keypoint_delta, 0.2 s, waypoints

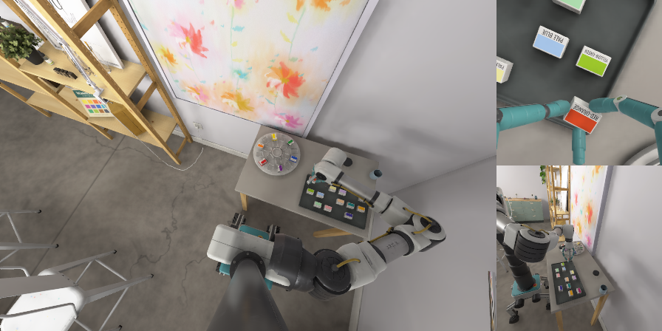R 356 1074 332, 0 100 0, -89 0 45, 25, tips 0 -18 199, 17 9 199, -17 9 199. Base. Camera 1128, -1 93 36, 100 1 0

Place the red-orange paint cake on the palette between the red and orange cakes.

R462490522480500498518500501t500508498i487493496m513493496
